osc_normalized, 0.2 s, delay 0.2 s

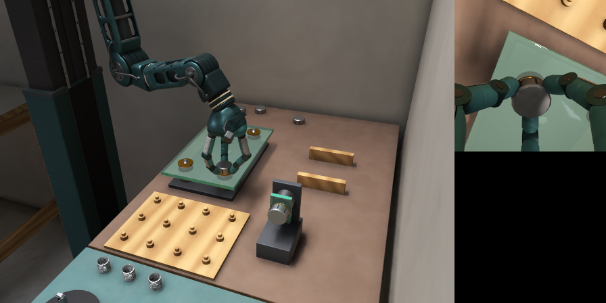R 441 -130 75, -4 -9 -99, -99 12 3, 32, tips 0 -22 151, 20 12 152, -23 13 152. Base. Camera 762 -924 619, -32 80 -51, 94 35 -3

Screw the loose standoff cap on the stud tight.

[0.000, -0.003, -0.001, -0.003, 0.009, 0.001, 0.50, 0.000, -0.019, 0.003, 0.013, 0.001, 0.001, -0.011, 0.006, 0.000, 0.000, 0.000, 0.000]
